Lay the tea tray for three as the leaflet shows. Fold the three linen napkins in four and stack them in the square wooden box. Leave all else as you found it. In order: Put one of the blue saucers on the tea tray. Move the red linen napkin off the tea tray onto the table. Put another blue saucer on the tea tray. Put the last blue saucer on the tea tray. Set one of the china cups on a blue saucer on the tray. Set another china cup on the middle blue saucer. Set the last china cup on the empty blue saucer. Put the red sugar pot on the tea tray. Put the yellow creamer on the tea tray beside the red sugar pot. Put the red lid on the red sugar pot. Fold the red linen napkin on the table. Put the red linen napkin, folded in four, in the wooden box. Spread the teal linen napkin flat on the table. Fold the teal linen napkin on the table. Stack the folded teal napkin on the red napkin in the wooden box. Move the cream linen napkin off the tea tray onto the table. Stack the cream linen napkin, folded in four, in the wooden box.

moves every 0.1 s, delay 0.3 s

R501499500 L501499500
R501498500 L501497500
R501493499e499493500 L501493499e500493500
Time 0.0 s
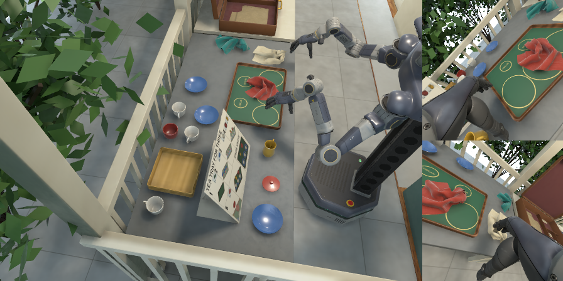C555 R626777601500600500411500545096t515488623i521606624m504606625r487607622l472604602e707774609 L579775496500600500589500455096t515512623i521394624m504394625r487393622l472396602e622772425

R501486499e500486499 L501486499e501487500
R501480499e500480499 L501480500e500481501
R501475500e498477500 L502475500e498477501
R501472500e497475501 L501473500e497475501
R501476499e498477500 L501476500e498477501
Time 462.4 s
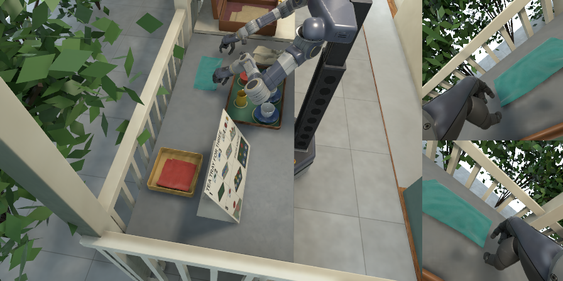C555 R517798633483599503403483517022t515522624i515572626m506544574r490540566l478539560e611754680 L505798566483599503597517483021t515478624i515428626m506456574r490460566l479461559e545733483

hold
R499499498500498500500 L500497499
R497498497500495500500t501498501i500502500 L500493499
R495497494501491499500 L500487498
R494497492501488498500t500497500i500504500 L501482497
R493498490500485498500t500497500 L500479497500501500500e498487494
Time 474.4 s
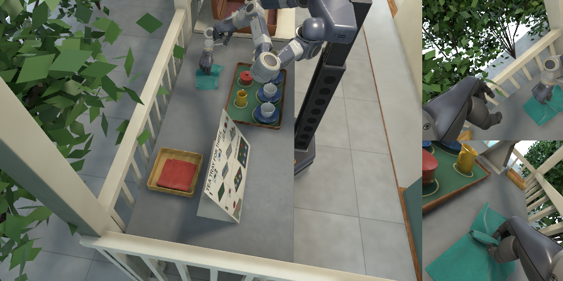C555 R490811599500600499483499402000t516539623i517554624m507545563r490543556l478542551e557733656 L505722560480598505595520475022t515479624i515428626m506456574r490460566l479461559e546690473

R501484501
R501482500
R501480500e496488504
R501479500
R501478500
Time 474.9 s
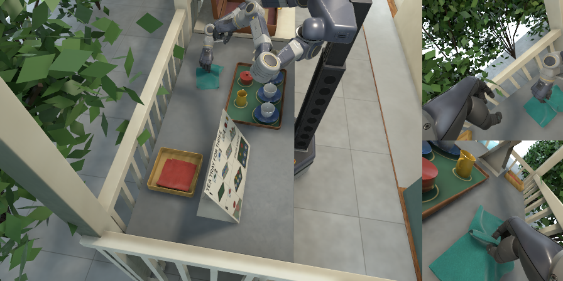C555 R490804599499600499483499401000t516539623i517554624m507545563r490543556l478542551e557730660 L505722560480598505595520475022t515479624i515428626m506456574r490460566l479461559e546690473

R502477500
R502475501
R501474500
R501473500e496484503
R502473500
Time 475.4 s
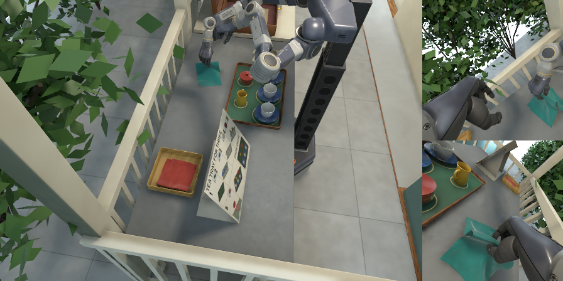C555 R490793599499600499483499401000t516539623i517554624m507545563r490543556l478542551e557723664 L505722560480598505595520475022t515479624i515428626m506456574r490460566l479461559e546690473

R501473500
R501473500
R501473500
R501475501e498486501
R502480501e497486500
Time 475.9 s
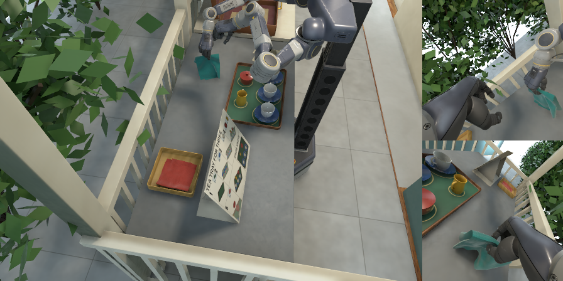C555 R490776599499600499483499402000t516539623i517554624m507545563r490543556l478542551e557715667 L505722560480598505595520475022t515479624i515428626m506456574r490460566l479461559e546690473

R502486500e499492500
R501492500
hold
hold
hold
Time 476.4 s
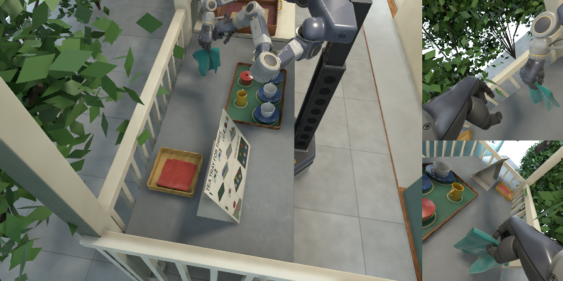C555 R490767599499600499483499401000t516539623i517554624m507545563r490543556l478542551e557710668 L505722560480598505595520475022t515479624i515428626m506456574r490460566l479461559e546690473

hold
hold
hold
hold
hold
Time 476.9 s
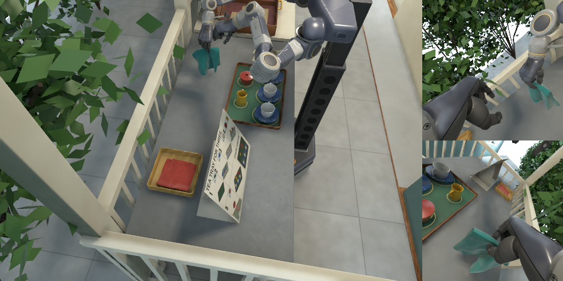C555 R490767599499600499483499401000t516539623i517554624m507545563r490543556l478542551e557710668 L505722560480598505595520475022t515479624i515428626m506456574r490460566l479461559e546690473

hold
hold
hold
hold
hold
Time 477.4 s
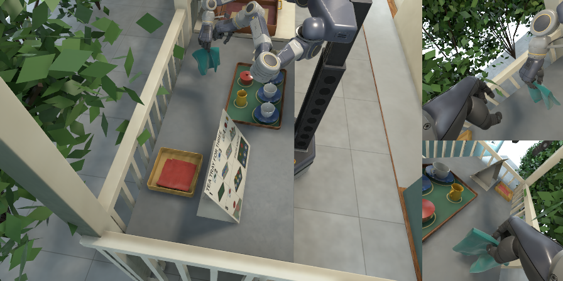C555 R490767599500600499483499402000t516539623i517554624m507545563r490543556l478542551e557710668 L505722560480598505595520475022t515479624i515428626m506456574r490460566l479461559e546690473

hold
hold
hold
hold
hold
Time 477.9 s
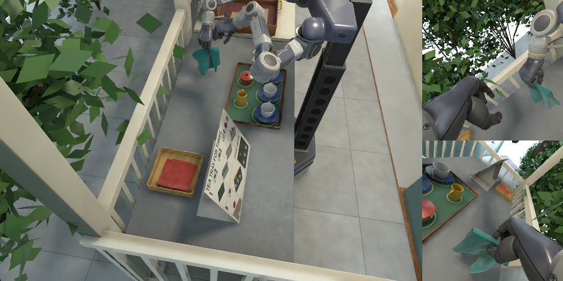C555 R490767599499600499483499401000t516539623i517554624m507545563r490543556l478542551e557710668 L505722560480598505595520475022t515479624i515428626m506456574r490460566l479461559e546690473

Le495514502
Le492523504
Le492522505
hold
hold
hold
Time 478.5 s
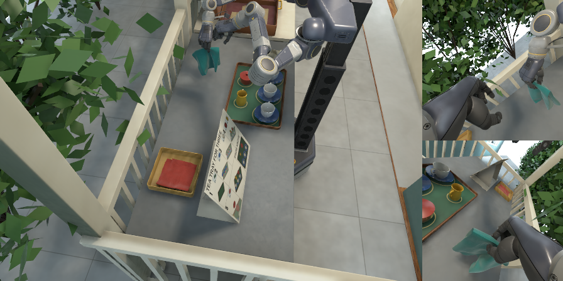C555 R490767599499600499483499402000t516539623i517554624m507545563r490543556l478542551e557710668 L505722560480598505595520475022t515479624i515428626m506456574r490460566l479461559e544697474

hold
hold
hold
B500503500
B501510500
B501519500
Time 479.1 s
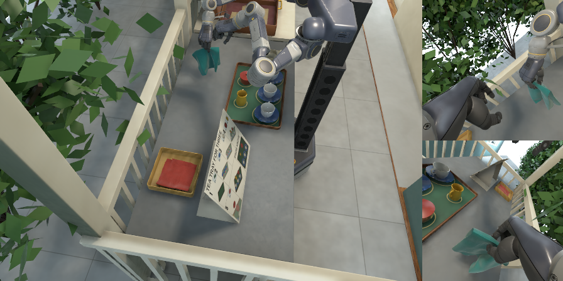C555 R490767599499600499483499401000t516539623i517554624m507545563r490543556l478542551e557710668 L505722560480598505595520475022t515479624i515428626m506456574r490460566l479461559e543697474

B501527501
B502535501
B503543501
L501500498 B503549500
B503554501
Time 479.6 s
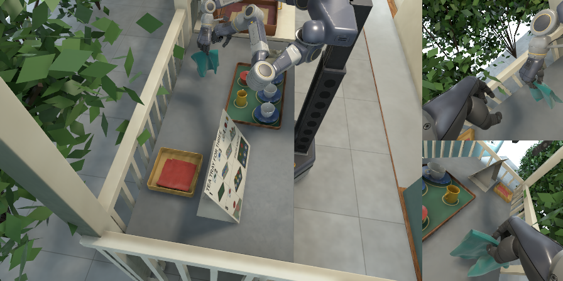C555 R487767586499600499483499401000t516539623i517554624m507545563r490543556l478542551e554710656 L502722547480598505595520475022t515479624i515428626m506456574r490460566l479461559e541697463

B503558501
B503562501
B503564501
B504564501
B504563501
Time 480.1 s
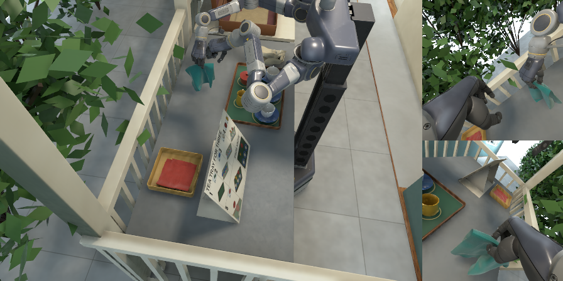C555 R480767558499600499483499401000t516539623i517554624m507545563r490543556l478542551e546710626 L495722519480598505595520475022t515479624i515428626m506456574r490460566l479461559e534697433

B504562501
B503559501
B503554501
B503549500
B502543500
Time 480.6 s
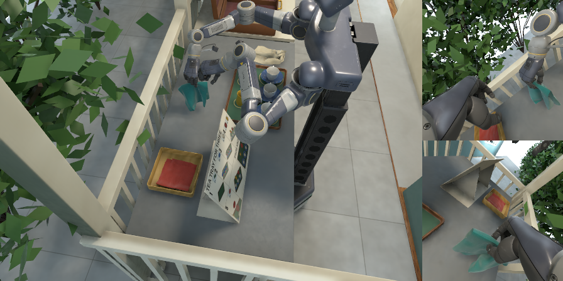C555 R471767520500600499484499401000t516539623i517554624m507545563r490543556l478542551e538710592 L486722481480598505595520476022t515479624i515428626m506456574r490460566l479461559e526697399

B502536501
B502528501
B501519500
B500510500
hold
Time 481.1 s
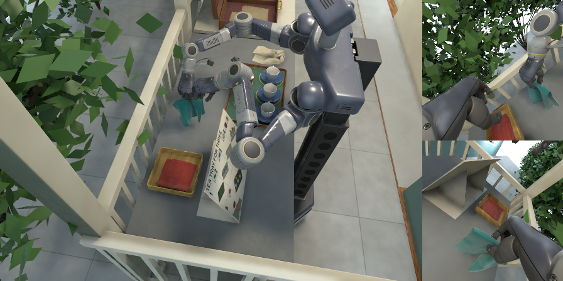C555 R467767501499600499484499401000t516539623i517554624m507545563r490543556l478542551e533710570 L482722462480598505595520476022t515479624i515428626m506456574r490460566l479461559e521697377

hold
hold
hold
hold
hold
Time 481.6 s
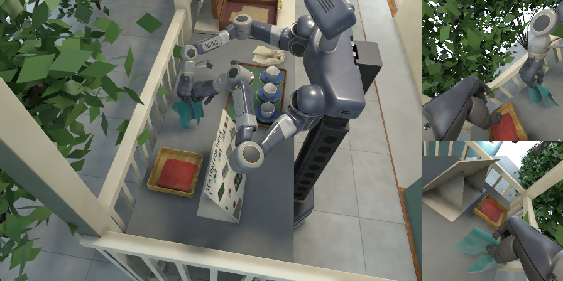C555 R467767500499600499484499401000t516539623i517554624m507545563r490543556l478542551e532710568 L482722460480598505595520476022t515479624i515428626m506456574r490460566l479461559e521697375

hold
hold
hold
hold
R502499502 B500500501
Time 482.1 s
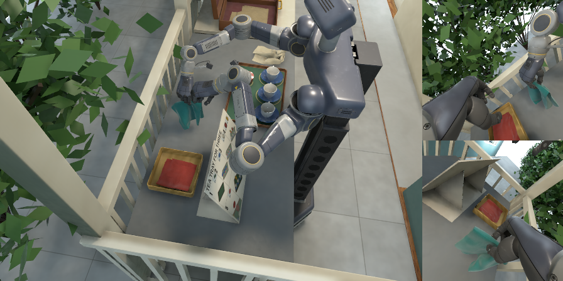C555 R467767499500600499484499401000t516539623i517554624m507545563r490543556l478542551e532710568 L482722460480598505595520476022t515479624i515428626m506456574r490460566l479461559e521697374

R502499504 B500501503
R503499506500501500500 B501502505
R504500508500502500500 B501503506
R504500510 B501503507
R505499513500502500500 B501504509
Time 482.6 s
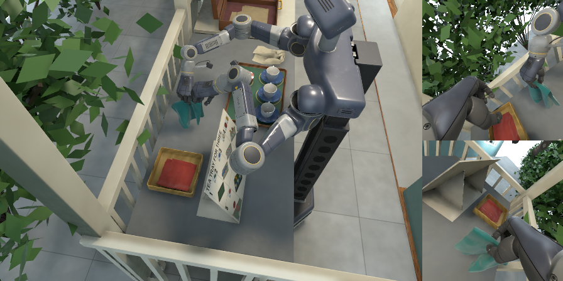C555 R467767499499600499484499401000t516539623i517554624m507545563r490543556l478542551e532710568 L481722459480598505595520477022t515479624i515428626m506456574r490460566l479461559e522697373

R506499515500502500500 B501504511
R506499517500502500500 B502505512
R506499519500503500500e508498512 B502506514
R507500521500503500500e510497514 B502507515
R507500522500503500500 B502507517
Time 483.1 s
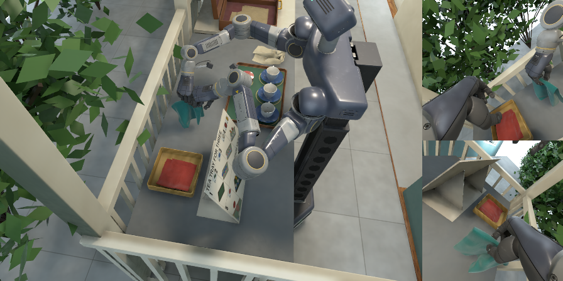C555 R467767499499600499484499401000t516539623i517554624m507545563r490543556l478542551e532710569 L481722451480598504596520481022t515479624i515428626m506456574r490460566l479461559e524697368

R508499524500504500500 B502507518
R509499525500504500500 B502507519
R509499527500504500500e517499518 B503508519
R509499529500504500500e516498517 B503509521
R509500529500504499500e517499517 B502509522
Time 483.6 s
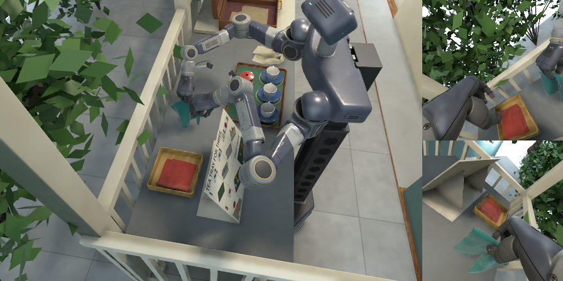C555 R467767499499600499484499401000t516539623i517554624m507545563r490543556l478542551e531710570 L481722440480598503597520486022t515479624i515428626m506456574r490460566l479461559e530697359

R510500529500504499500 B502509522
R511499531501505500500 B503509523
R511499532501505500500 B503510523
R510499532500505500500e521499517 B503510524
R510499532500505500500e522498517 B503510524
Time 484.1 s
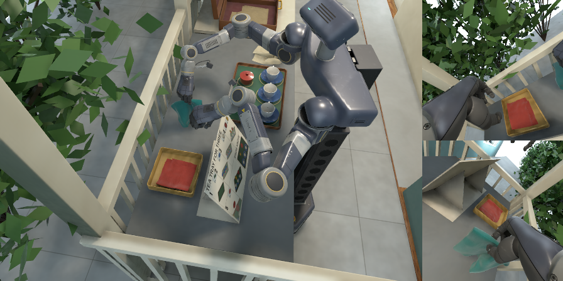C555 R467767500500600499483499401000t516539623i517554624m507545563r490543556l478542551e532710570 L482722423480598501598520496022t515479624i515428626m506456574r490460566l479461559e537697349

R510499532500505500500e522500516 B503510524
R511500532500504500500e522502515 B503510524
R511499532500504500500e521499514 B503510524
R511499532500505499500 B503510523
R510499531500505500500 B503509523
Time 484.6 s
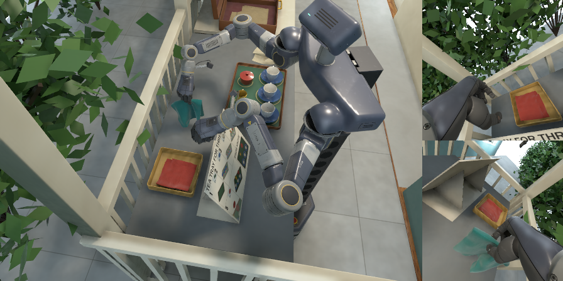C555 R467767500499600499483499401000t516539623i517554624m507545563r490543556l478542551e533710568 L484722409480598499598520504022t515479624i515428626m506456574r490460566l479461559e546697338

R510500530500504500500 B503509523
R510500530501504500500e521500511 B503509522
R509499529501504500500e519497510 B502509521
R509499527500504500500e518498509 B502509521
R509499526500504500500e519499509 B503508520
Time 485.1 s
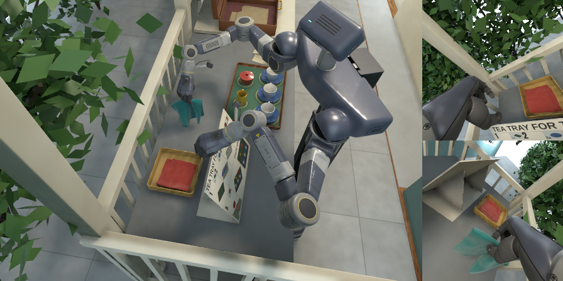C555 R467767500499600499483499401000t516539623i517554624m507545563r490543556l478542551e535710564 L488722393480598497597520512022t515479624i515428626m506456574r490460566l479461559e556697328

R509499525500504500500 B503507518
R507500523500504499500 B502507517
R507500522500503499500 B502507516
R507499520500503500500 B502506515
R506499517500503500500 B502506514
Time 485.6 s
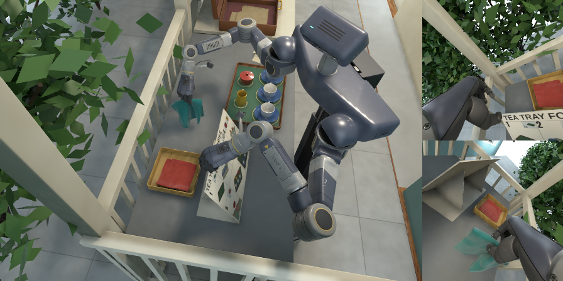C555 R467767500500600499483499401000t516539623i517554624m507545563r490543556l478542551e537710560 L493722380480598495596520520022t515479624i515428626m506456574r490460566l479461559e565697321

R506499516500502500500e510497504 B501505512
R505499514500502500500 B501504510
R504500512 B501503509
R504500510500501500500 B501503508
R503499507 B501503506
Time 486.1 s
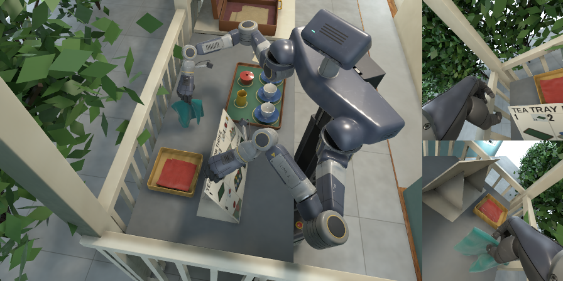C555 R467767500500600499483499401000t516539623i517554624m507545563r490543556l478542551e539710556 L496722372480598495595520524022t515479624i515428626m506456574r490460566l479461559e571697316

R502499504501501500500 B501502504
R502499502
hold
hold
R501500501
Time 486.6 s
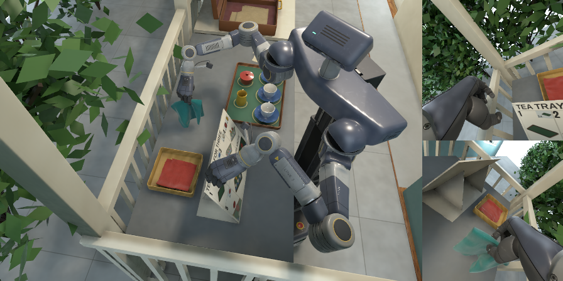C555 R467767499500600499484499401000t516539623i517554624m507545563r490543556l478542551e538710555 L497722369480598494594520526022t515479624i515428626m506456574r490460566l479461559e574697314

hold
R501499499
hold
hold
hold
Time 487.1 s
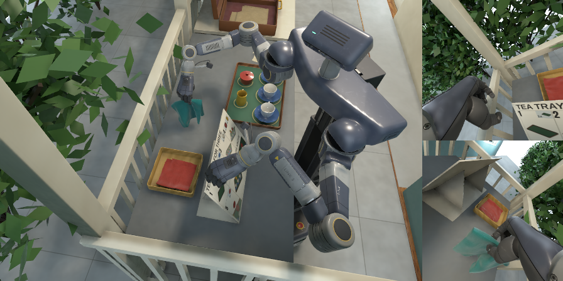C555 R467767500500600499484499401000t516539623i517554624m507545563r490543556l478542551e539710555 L497722369480598494594520526022t515479624i515428626m506456574r490460566l479461559e574697314

hold
hold
hold
hold
hold
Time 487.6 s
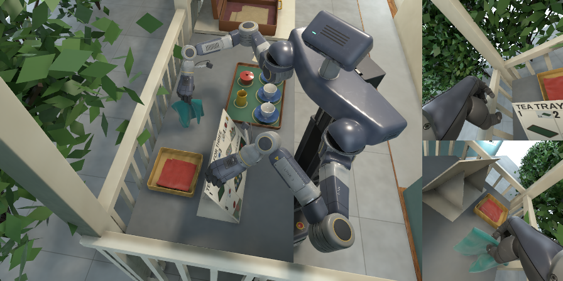C555 R467767500500600499484499401000t516539623i517554624m507545563r490543556l478542551e539710555 L497722369480598494594520526022t515479624i515428626m506456574r490460566l479461559e574697314

hold
hold
hold
hold
hold
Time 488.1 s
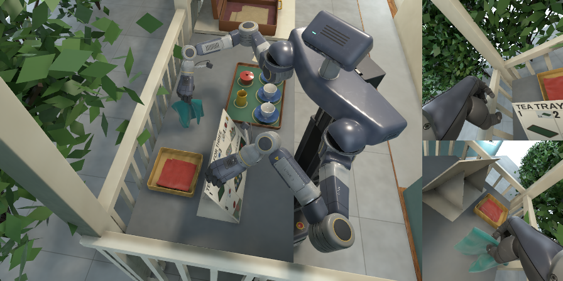C555 R467767500500600499484499401000t516539623i517554624m507545563r490543556l478542551e539710555 L497722369480598494594520526022t515479624i515428626m506456574r490460566l479461559e574697314

hold
hold
R501502499
R501506498
R500512497500501500500
R500516496
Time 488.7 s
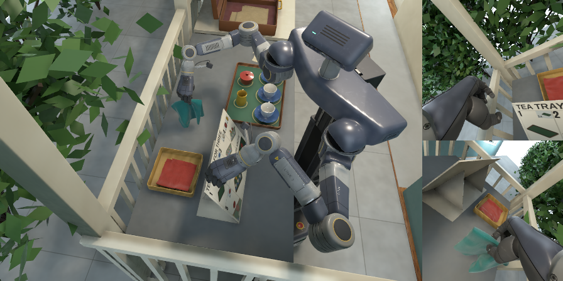C555 R467768499500600499484499401000t516539623i517554624m507545563r490543556l478542551e539710555 L497722369480598494594520526022t515479624i515428626m506456574r490460566l479461559e574697314

R499518493501501500500
R499518490e493507496
R499517487500501501500e493506496
R498515485
R498515484
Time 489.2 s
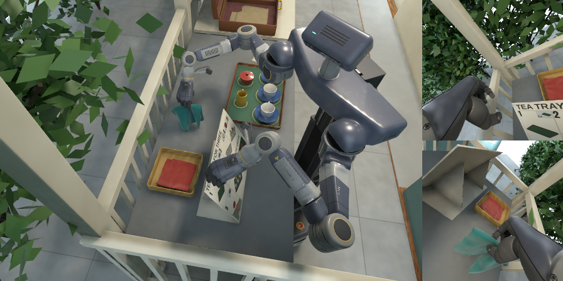C555 R466778496500600500482500402000t516539623i517554624m507545563r490543556l478542551e536715553 L497722369480598494594520526022t515479624i515428626m506456574r490460566l479461559e574697314

R498514484
R498514483
R498513483
R499513483500500500500
R498513483e487505492
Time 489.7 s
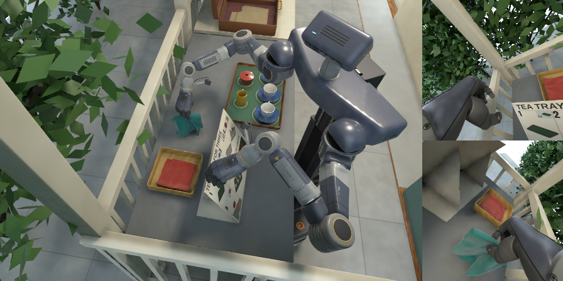C555 R464786487500600500481500402000t516539623i517554624m507545563r490543556l478542551e532719550 L497722369480598494594520526022t515479624i515428626m506456574r490460566l479461559e574697314

R498513482
R498512482
R498512482
R498511483
R499510482
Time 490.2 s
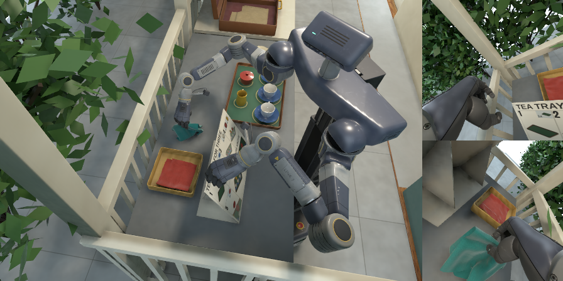C555 R462793478500600500481500402000t516539623i517554624m507545563r490543556l478542551e526723546 L497722369481598494594520526022t515479624i515428626m506456574r490460566l479461559e574697314

R499510482
R498510483e488502490
R499509483e488503489
R498508483e490505489
R499507485
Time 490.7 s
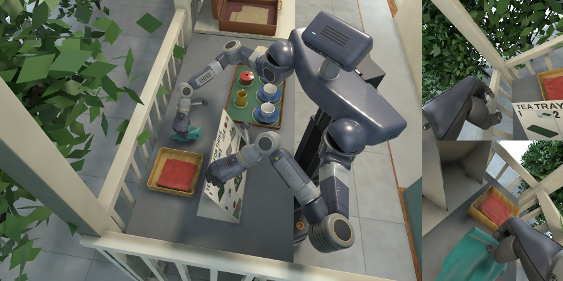C555 R460799468500600500482500402000t516539623i517554624m507545563r490543556l478542551e520726541 L497722369480598494594520526022t515479624i515428626m506456574r490460566l479461559e574697314

R499505490
R500503493
R501501496
hold
hold
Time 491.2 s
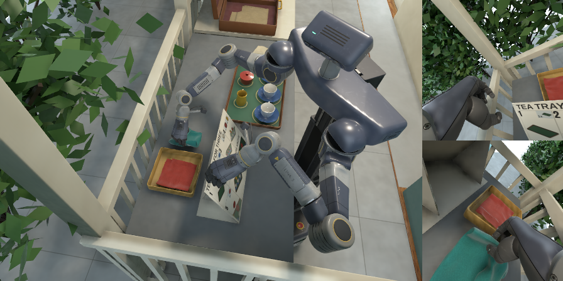C555 R459803462500600500481500402000t516539623i517554624m507545563r490543556l478542551e516729537 L497722369480598494594520526022t515479624i515428626m506456574r490460566l479461559e574697314

hold
R501495501
R500491502
R500484502
R501479503
R500475504e498485505
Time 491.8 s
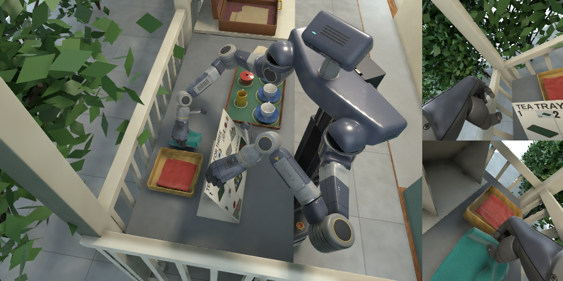C555 R459801462500600500481500402000t516539623i517554624m507545563r490543556l478542551e516728537 L497722369480598494594520526022t515479624i515428626m506456574r490460566l479461559e574697314

R500473504e497483505
R500473503e498485504
R499473502500499500500e498486503
R499473501500498500500
R500473500500497500500
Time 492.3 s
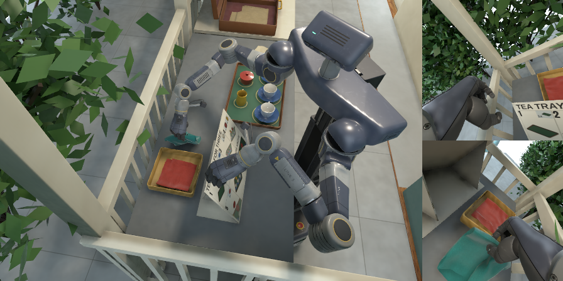C555 R459790463500600500481500402000t516539623i517554624m507545563r490543556l478542551e516720540 L497722369480598494594520526022t515479624i515428626m506456574r490460566l479461559e574697314

R499473499500496500500
R499473499500496500500
R499475499500496499500e493485497
R500477499500496500500
R500482499500497500500
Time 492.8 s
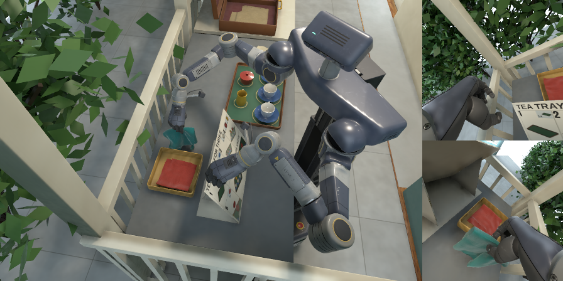C555 R458775463500600500486500401000t516539623i517554624m507545563r490543556l478542551e515714541 L497722369480598494594520526022t515479624i515428626m506456574r490460566l479461559e574697314

R500489499
R500495500500499500500
R501498500
hold
hold
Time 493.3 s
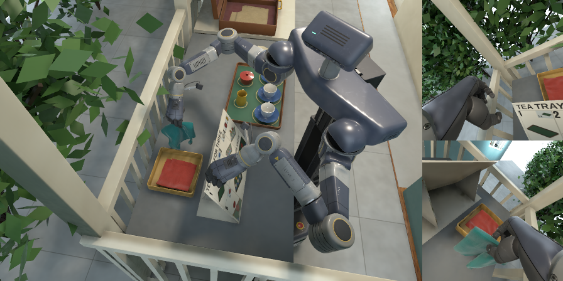C555 R457766463500600500492500400000t516539623i517554624m507545563r490543556l478542551e513709541 L497722369480598494594520526022t515479624i515428626m506456574r490460566l479461559e574697314

hold
hold
B497495497
R501499500 B492485491
B487474483
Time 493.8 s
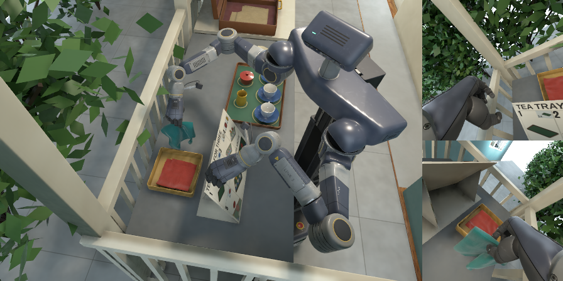C555 R457766463500600500492500400000t516539623i517554624m507545563r490543556l478542551e513709541 L497722369480598494594520526022t515479624i515428626m506456574r490460566l479461559e574697314

B482464477
B477455472
B473449468
B471446466
B470445465
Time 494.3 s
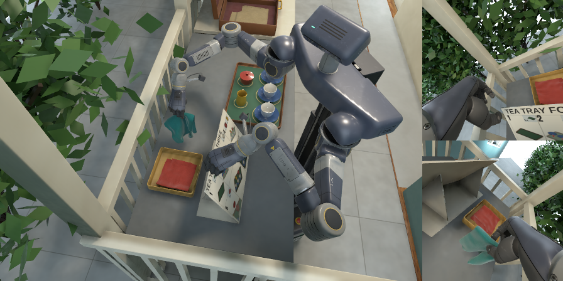C555 R460766485500600500486500401000t516539623i517554624m507545563r490543556l478542551e523709564 L495722388480598496596520521022t515479624i515428626m506456574r490460566l479461559e567697334

B471446465
B473450467
B476456471
B480463477
B486472483
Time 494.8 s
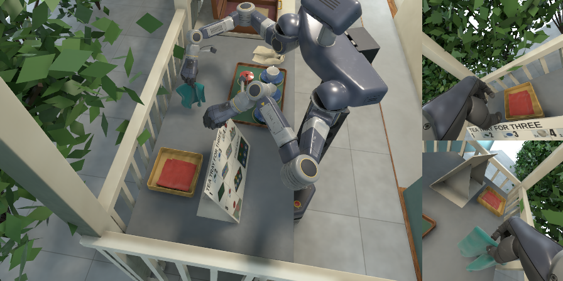C555 R473766537500600500473500404000t516539623i517554624m507545563r490543556l478542551e546709606 L495722437480598498598520508022t515479624i515428626m506456574r490460566l479461559e560697372

B491483489
B496492495
B499492495
B498484490
B496472483
